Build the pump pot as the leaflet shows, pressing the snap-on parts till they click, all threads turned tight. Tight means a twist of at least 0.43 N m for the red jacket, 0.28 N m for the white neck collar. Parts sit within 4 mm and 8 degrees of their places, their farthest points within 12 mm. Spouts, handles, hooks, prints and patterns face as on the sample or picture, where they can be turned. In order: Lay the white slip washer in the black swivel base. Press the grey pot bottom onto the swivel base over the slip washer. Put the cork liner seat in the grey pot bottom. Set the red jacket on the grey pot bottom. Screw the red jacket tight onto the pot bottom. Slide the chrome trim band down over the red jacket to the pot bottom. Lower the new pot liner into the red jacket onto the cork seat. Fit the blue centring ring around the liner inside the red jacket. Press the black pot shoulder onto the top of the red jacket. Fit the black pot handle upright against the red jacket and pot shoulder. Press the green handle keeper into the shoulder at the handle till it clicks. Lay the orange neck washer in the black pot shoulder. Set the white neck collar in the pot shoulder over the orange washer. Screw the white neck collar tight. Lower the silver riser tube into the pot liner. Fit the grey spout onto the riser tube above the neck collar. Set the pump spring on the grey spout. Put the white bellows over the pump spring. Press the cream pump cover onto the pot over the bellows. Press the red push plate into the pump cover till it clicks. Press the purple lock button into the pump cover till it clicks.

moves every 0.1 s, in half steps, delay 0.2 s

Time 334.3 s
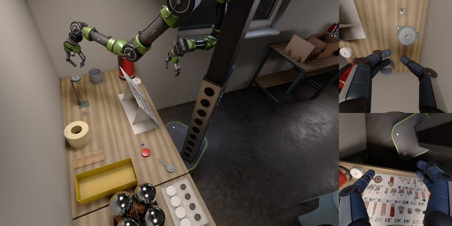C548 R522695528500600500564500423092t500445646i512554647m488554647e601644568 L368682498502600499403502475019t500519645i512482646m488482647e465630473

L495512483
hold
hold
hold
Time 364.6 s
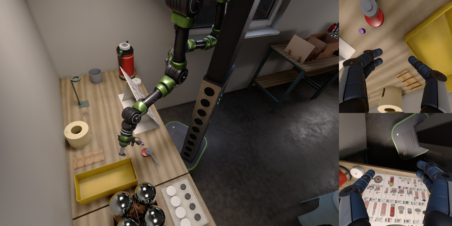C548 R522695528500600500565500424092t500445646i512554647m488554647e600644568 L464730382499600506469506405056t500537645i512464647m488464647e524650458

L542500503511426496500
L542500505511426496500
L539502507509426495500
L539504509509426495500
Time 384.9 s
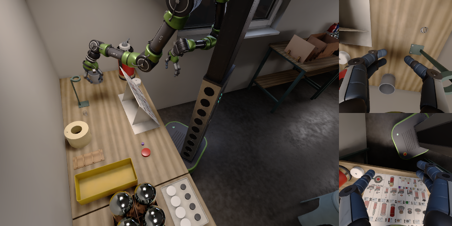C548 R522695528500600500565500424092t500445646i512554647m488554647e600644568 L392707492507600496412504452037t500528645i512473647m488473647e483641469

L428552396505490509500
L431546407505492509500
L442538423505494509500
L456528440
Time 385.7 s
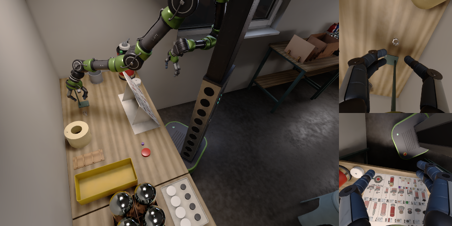C548 R522695528500600500565500424092t500445646i512554647m488554647e600644568 L373721464501600500417501444037t500528645i512473647m488473647e467634461

hold
hold
hold
L504498503
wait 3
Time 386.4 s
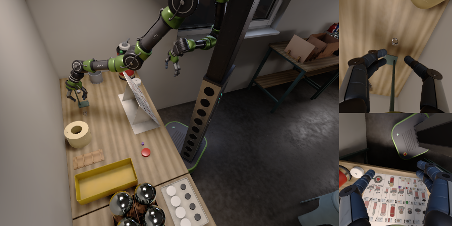C548 R522695528500600500565500424092t500445646i512554647m488554647e600644568 L373721464501600501417501444037t500528645i512473647m488473647e467634461

hold
R502508500e500508498 L502506500e500508502
R502524500e500524498 L502520500e500522502
R502542500e500540500 L502540500e498538502
R502558500e500550500 L502556500e493546503
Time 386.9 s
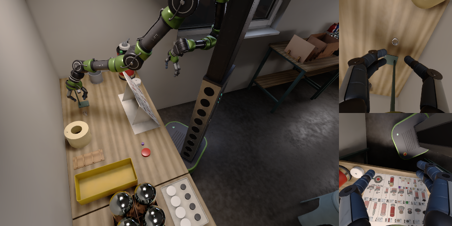C548 R522695528500600500565500424092t500445646i512554647m488554647e600644568 L373721464501600501417501444037t500528645i512473647m488473647e467634461

R502564500e500554500 L502564500e493550503
R502564500e500556500 L502562500e494552501
R502558498e500556500 L502558500e498554502
R502554498e500556500 L502554500e500556502
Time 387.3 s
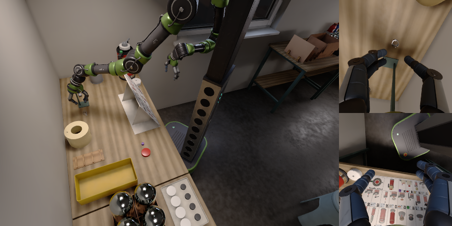C548 R522703528500600500565500424092t500445646i512554647m488554647e601651568 L373729465501600500417501444037t500528645i512473647m488473647e466641461

R502554498e500556500 L502554500e500556502
R502552500e500556498 L502550500e502558500
R502544500e500556498 L502542500e506560499
R502528500e500540498 L502526500e506544499
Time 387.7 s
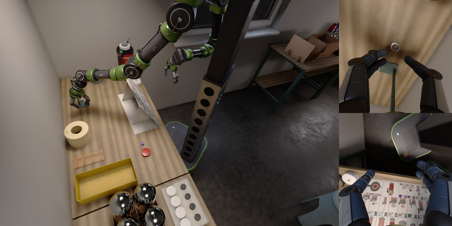C548 R522713528500600500565500424092t500445646i512554647m488554647e600661569 L373739465500600500417501444037t500528645i512473647m488473647e466650461

hold
hold
hold
L505520497498500502500
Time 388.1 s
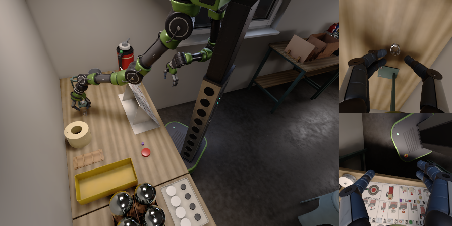C548 R522719528500600500565500424092t500445646i512554647m488554647e600668568 L373745465500600501417501444037t500528645i512473647m488473647e467658461

L507540495
L507550495
L504544499
L504528499
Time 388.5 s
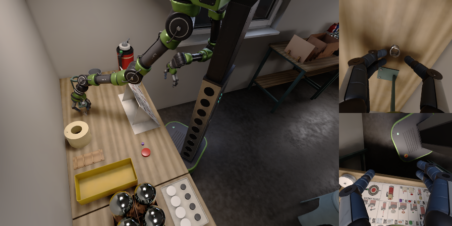C548 R522719528500600500565500424092t500445646i512554647m488554647e600668568 L373746464500600500417500444037t500528645i512473647m488473647e466657461

L504514501
hold
L502498500
hold
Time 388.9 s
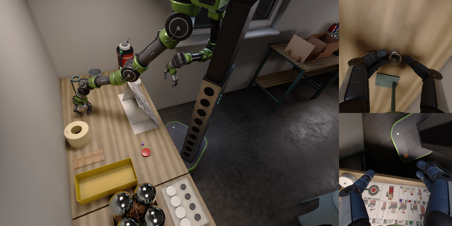C548 R522719528500600500565500424092t500445646i512554647m488554647e600668568 L374753464500600500417500444037t500528645i512473647m488473647e462654462

hold
Lt500496500i500505500m500506500
hold
Lt500496500i500505500
Lt500496500i500505500m500506500
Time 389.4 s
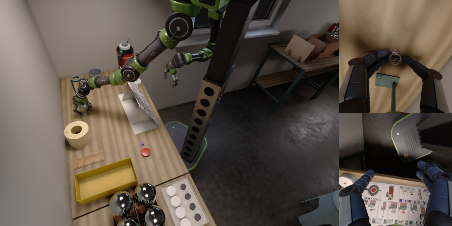C548 R522719528500600500565500424092t500445646i512554647m488554647e600668568 L373754464500600500417500444034t500526645i512475647m488475647e462654462

Lt500496500i500505500m500506500
Lt500496500i500505500m500506500
Lt500496500i500505500m500506500
Lt500498501i500505500m500506500
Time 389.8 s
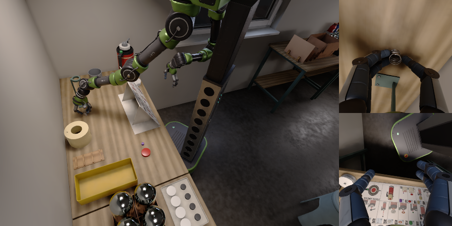C548 R522719528500600500565500424092t500445646i512554647m488554647e600668568 L373753464500600500417500444023t500522645i512481647m488482647e462654462

Lt500499499i500502499m500502499
Lt500495498i500503498m500503498
Lt500491496i500505497m500505497
hold
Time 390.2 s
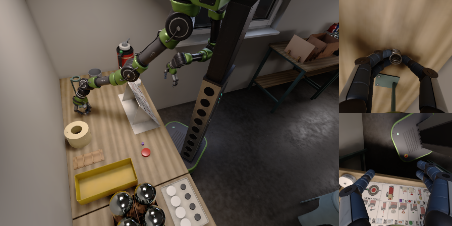C548 R522719528500600500565500424092t500445646i512554647m488554647e600668568 L373753464500600500417500444020t500521646i512483647m488485648e462654462

L502484500500498500500m500506498
L502460500t500493498i500506498
L514444511500496500500
L534442528498494498500
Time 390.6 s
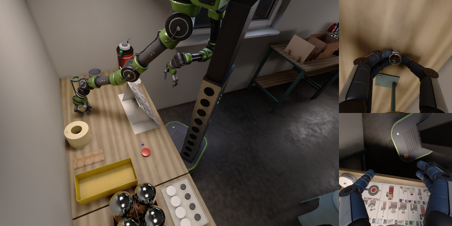C548 R522719528500600500565500424092t500445646i512554647m488554647e600668568 L374753464500600500417500444018t500519644i512483646m488485646e462654462

L556450552499494496500
L570456577499494496500
L575456596499494496500
L569452609498498498500
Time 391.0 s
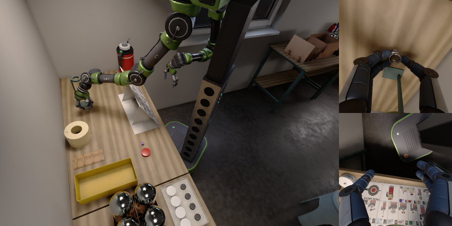C548 R522719528500600500565500424092t500445646i512554647m488554647e600668568 L379744469501600499419500441018t500519644i512483646m488485646e472660462

L557446615
L547438618500506500500
L537432618500508500500
L531426617502510500500
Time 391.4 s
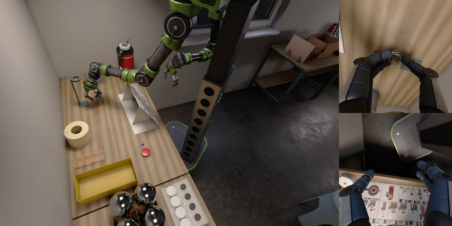C548 R522719528500600500565500424092t500445646i512554647m488554647e600668568 L388737484502600498420500440018t500519644i512483646m488485646e481665467

L525422614502510500500
L525418614502512500500
L525418612502512500500
L525416612502512500500
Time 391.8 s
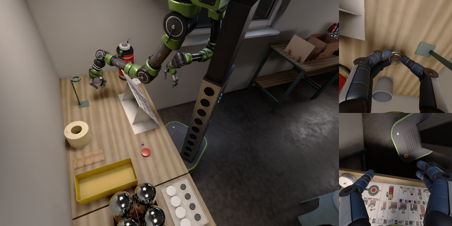C548 R522719528500600500565500424092t500445646i512554647m488554647e600668568 L394724506501600498417500445018t500519644i512483646m488485646e483664473

L528414610500512500500
L530414609500514500500
L530412607500514500500
L533412605502514500500
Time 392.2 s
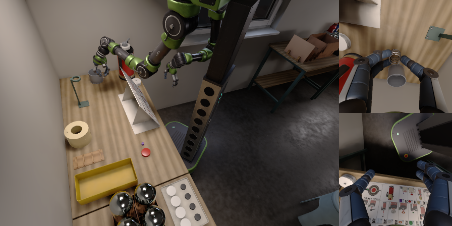C548 R522719528500600500565500424092t500445646i512554647m488554647e600668568 L398710525501600499413500451018t500519644i512483646m488485646e482662480

R502498498 L535412605502514500500
L537412604502514500500
L539412604500514500500
L543414603500514500500
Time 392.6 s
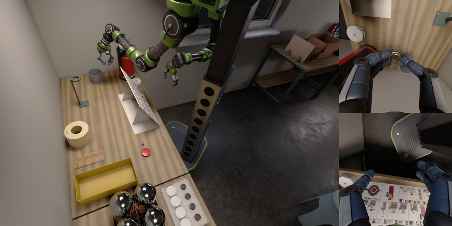C548 R522719528500600500565500424092t500445646i512554647m488554647e600668568 L403696542500600499409500458018t500519644i512483646m488485646e480657490

L547416603500514500500
L553420602500516500500
L557424603502516498500
L564430602502516498500
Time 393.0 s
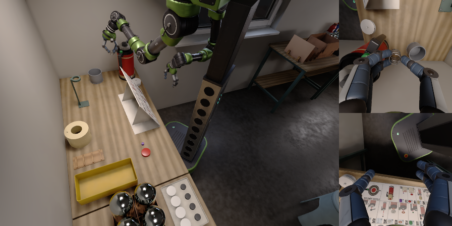C548 R522719528500600500565500424092t500445646i512554647m488554647e600668569 L410683560500600499406499466018t500519644i512483646m488485646e480651500

L566442601502516500500
L567456595502516500500
L561476581502514500500
L550496563502512500500
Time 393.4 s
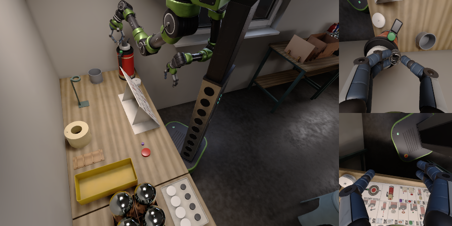C548 R522719528500600500565500424092t500445646i512554647m488554647e600668569 L420672577500600499403500474018t500519644i512483646m488485646e481643511

L535506543500508500500
L519508521
hold
hold
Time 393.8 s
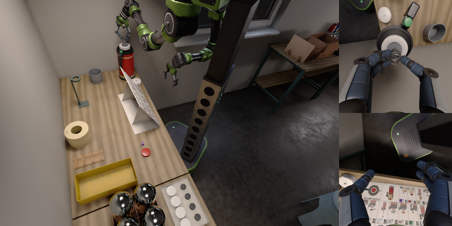C548 R522719528500600500565500424092t500445646i512554647m488554647e600668569 L428671587500600499402499481018t500519644i512483646m488485646e485639517

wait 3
L501498496
L501498494
hold
hold
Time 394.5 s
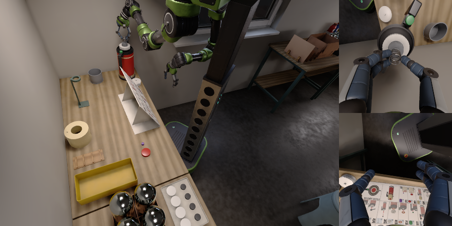C548 R522719528500600500565500424092t500445646i512554647m488554647e600668569 L428671588500600499402500481018t500519644i512483646m488485646e485639518

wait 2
L500504498
L500508498
L500512498
L500512498
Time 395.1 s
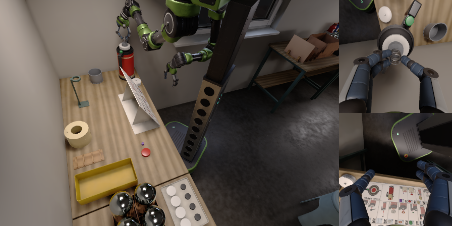C548 R522719528500600500565500424092t500445646i512554647m488554647e600668569 L428671588500600499402500481018t500519644i512483646m488485646e485639518

L502514498
L502514498
L502514498
L500510498
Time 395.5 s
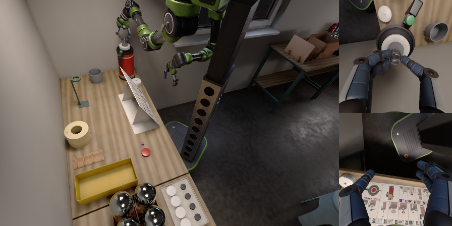C548 R522719528500600500565500424092t500445646i512554647m488554647e600668569 L428674588500600499402500481018t500519644i512483646m488485646e485639517

hold
hold
Li500505499
L502502498t500497499i500502499m500503499
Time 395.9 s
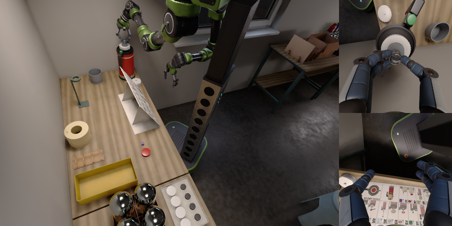C548 R522719528500600500565500424092t500445646i512554647m488554647e600668569 L428675588500600499402500481018t500519644i512483646m488485646e485639517

Lt500501500i500499500m500499500
L502500498t500502500i500498500m500498500
L502482498t500503500i500497500m500497500
L502460498t500504500i500496500m500496500
L502446498t500503500
L503446496t500501500i500497500m500494500
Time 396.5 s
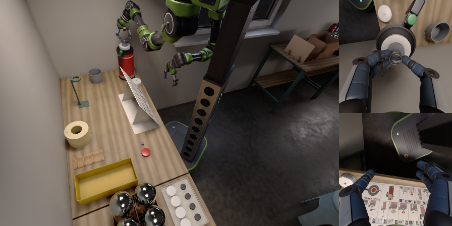C548 R522719528500600500565500424092t500445646i512554647m488554647e600668568 L429675588500600499402500481022t500522645i512481646m488483646e485639517

L501462496i500497500
Lt500500501
Lt500501501i500498501
hold
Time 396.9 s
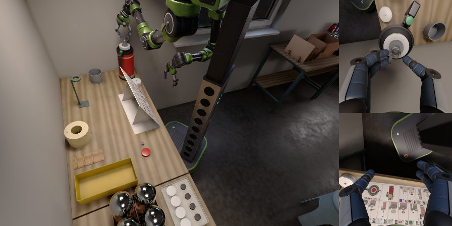C548 R522719528500600500565500424092t500445646i512554647m488554647e600668569 L429667588500600500402500481029t500524645i512478646m488478646e485638519

hold
R520500487500490500500 L520512475496498501500t500509500i500492500m500491500
R541500477500480500500 L540526454491494503500t500517500i500484500m500483500
R556498467502470500500 L566546436489494502500t500524500i500476500m500476500
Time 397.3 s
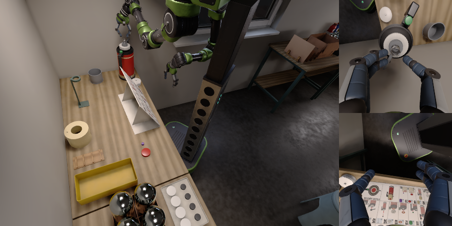C548 R522719528500600500565500424092t500445646i512554647m488554647e600668569 L429667588500600499402500481032t500525646i512476647m488476647e484637519

R561498466500468500500 L581556429489492502500t500523500i500476500m500476500
R554498469500470500500 L591570430490494500500
R545500475500476500500 L590582434492496501500
R529500483500484500500 L577596440
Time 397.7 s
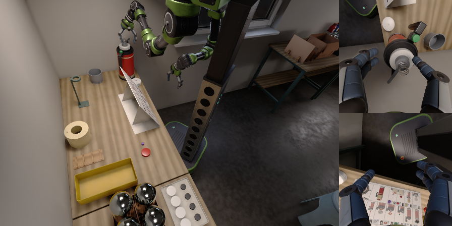C548 R531719523500600500576500435092t500445646i512554647m488554647e600666576 L439674579498600494403497477080t500550646i512452647m488452647e490646513

L562610444496502501500
L541622452498504500500t500501500
L527630462500508498500
R500498498 L513636470504510499500
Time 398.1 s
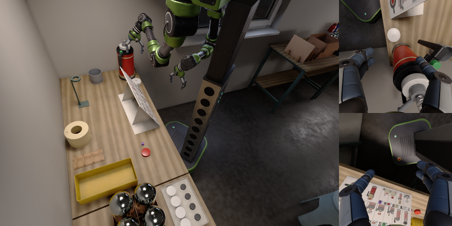C548 R535719521500600500581501442092t500445646i512554647m488554647e598665582 L451690569498600491403496477091t500554646i512447647m488447647e499657502

L506638475506512499500
L502638478508512499500
L499636482509512497500
L496628485509514497500
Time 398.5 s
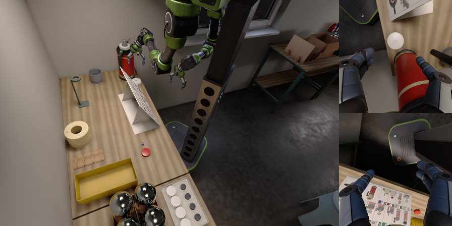C548 R535719521500600500581500442092t500445646i512554647m488554647e598665582 L453713565498600492402497483091t500555646i512446647m488446647e503664493

L496618487509514497500
L496596489509512497500
L495574491509508497500
L497544495
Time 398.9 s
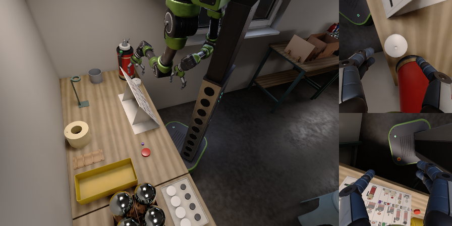C548 R535719521500600500581500442092t500445646i512554647m488554647e598665582 L453734563499600497401499490091t500555646i512446647m488446647e504666488

hold
L500506498
hold
hold
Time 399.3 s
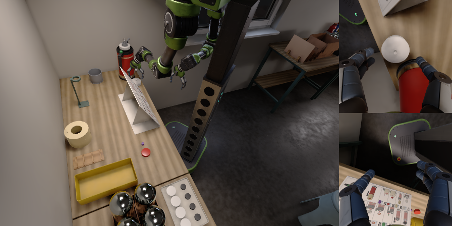C548 R535719521500600500581500442092t500445646i512554647m488554647e598665582 L452741562500600499400500492091t500555646i512446647m488446647e504666487

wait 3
R499500496 L502498500
hold
L500498500
hold
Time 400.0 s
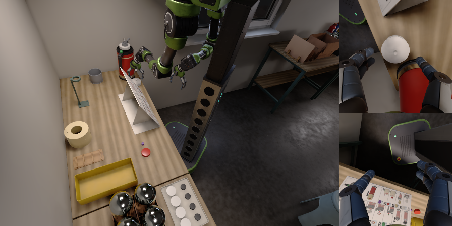C548 R535719521500600500581500442092t500445646i512554647m488554647e598665582 L452741562500600500400500492091t500555646i512446647m488446647e504666486

hold
L500518498
L500538498
L500552498
L500552498
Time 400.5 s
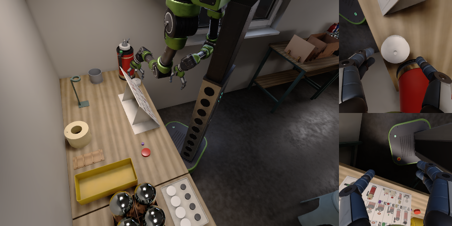C548 R535719521500600500581500442092t500445646i512554647m488554647e598665581 L452743562500600500400500492091t500555646i512446647m488446647e504666487

L500546498
L502536498
L502524498
hold
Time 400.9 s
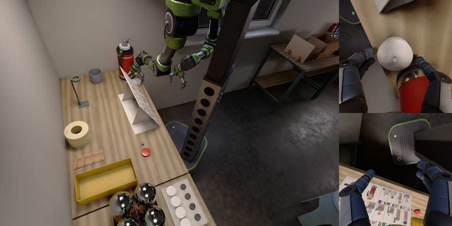C548 R535719521500600500581500442092t500445646i512554647m488554647e598665581 L452751562500600499400500492091t500555646i512446647m488446647e503665490

L500502498
hold
hold
Lt500496500i500504500m500505500
hold
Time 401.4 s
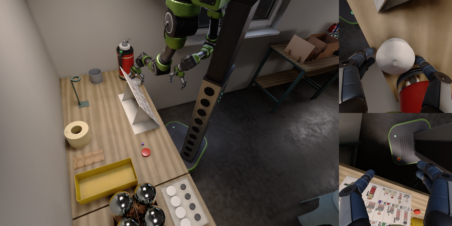C548 R535719521500600500581500442092t500445646i512554647m488554647e598665581 L452754562500600500400500492091t500555646i512446647m488446647e502664491

hold
Lt500496500i500504500m500505500
Lt500496500i500504500m500505500
Lt500496500i500504500m500505500
Lt500496500i500504500m500505500
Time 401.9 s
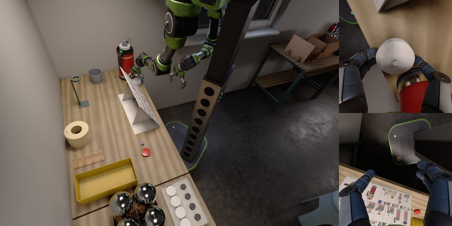C548 R535719521500600500581500442092t500445646i512554647m488554647e598665581 L452754562500600500400500492081t500550646i512451647m488452647e502664491

Lt500496500i500504500m500505500
Lt500496500i500504500m500505500
Lt500501500i500505500m500500499
Lm500499500
Lt500499500i500500499m500501500
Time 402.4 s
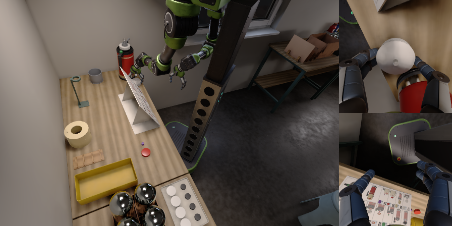C548 R535719521500600500581500442092t500445646i512554647m488554647e598665581 L452754562500600500400500492073t500547646i512457647m488457646e502664491

Lt500494499i500501499m500504500
Lt500490500i500503500m500507500
Lt500490499i500506500m500508500
Li500507500
L500482498t500491499i500509499m500510499
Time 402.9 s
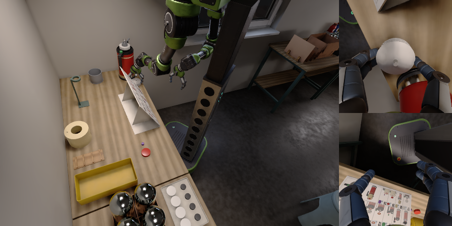C548 R535719521500600500581500442092t500445646i512554647m488554647e598665581 L452754562500600500400500492071t500545645i512457646m488457647e502664491

L502452500
L504418503500498500500
L509388506498494500500i500507500m500509500
L512370510498492500500
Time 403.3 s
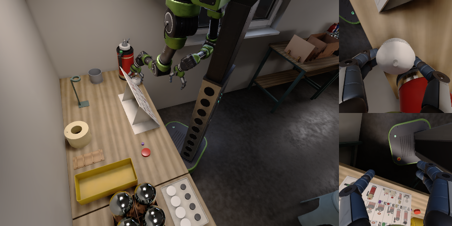C548 R535719521500600500581500442092t500445646i512554647m488554647e598665581 L452749562500600500400500492070t500545645i512458646m488458646e503665490

L516362513498492500500
L516360513498492500500
L516358515498492500500
L513358517498492500500
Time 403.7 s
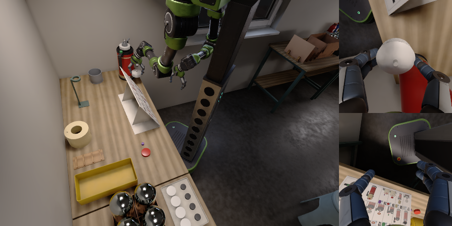C548 R535719521500600500581500442092t500445646i512554647m488554647e598665581 L454729564500600499401500488070t500545645i512458647m488458647e505666487

L513360517
L507360517498494498500
L501360520
L487360526500496500500
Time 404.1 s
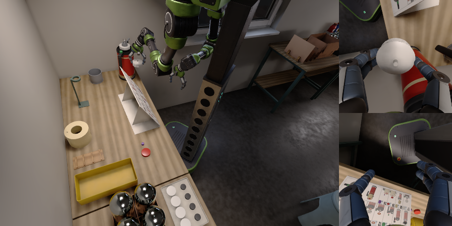C548 R535719521500600500581500442092t500445646i512554647m488554647e598665581 L456706567500600499401500484070t500545645i512458647m488458647e504665491

L475364530500496500500
L462370534
L449374538500496500500
L438384542502498502500
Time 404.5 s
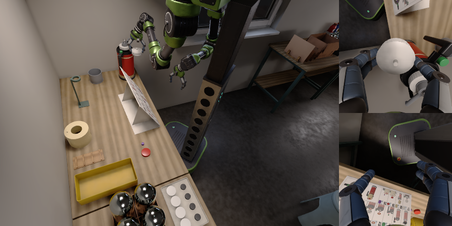C548 R535719521500600500581500442092t500445646i512554647m488554647e598665581 L454683572500600499402500482070t500545645i512458647m488458647e501659499

L425396548
L417422549
L408456549
L418488543502500500500
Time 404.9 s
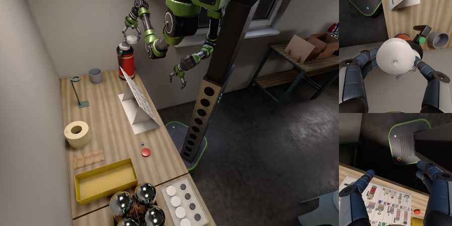C548 R535719521500600500581500442092t500445646i512554647m488554647e598665581 L443665580500600499402499481070t500545645i512458647m488458647e494649511

L435514534
L458522519
L480518509502500500500
hold
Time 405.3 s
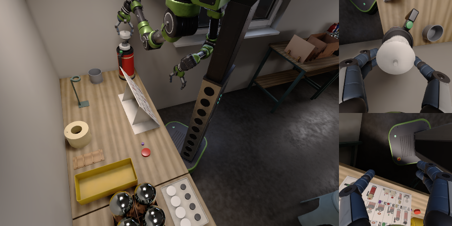C548 R535719521500600500581500442092t500445646i512554647m488554647e598665582 L430663587500600499402500481070t500545645i512458647m488458647e485638519

hold
hold
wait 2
L501500496
L501504496
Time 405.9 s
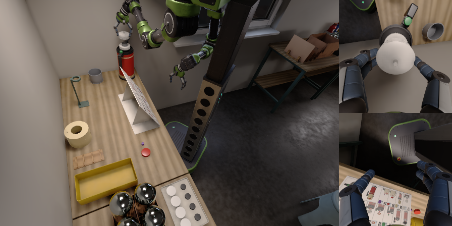C548 R535719521500600500581500442092t500445646i512554647m488554647e598665582 L428665588500600500402500481070t500545645i512458647m488458647e484637519

L502508498
L502512498
L502512498
L501514496
L501512496
